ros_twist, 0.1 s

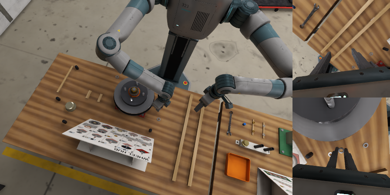R 549 -24 50, 1 0 -100, -89 45 -1, 22. L 507 200 178, 0 0 -100, 80 -60 0, 80. Base. Camera 932 -59 1044, -39 -6 -92, -29 95 6

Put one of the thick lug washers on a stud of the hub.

right_twist: {linear: {x: -0.005, y: -0.026, z: 0.226}, angular: {x: 0.01, y: 0.07, z: 0.21}}
right_gripper: {position: 0.000}
left_twist: {linear: {x: 0.000, y: 0.000, z: 0.000}, angular: {x: 0.00, y: 0.00, z: 0.00}}
left_gripper: {position: 0.080}
cmd_vel: {linear: {x: 0.000, y: 0.000}, angular: {z: 0.00}}
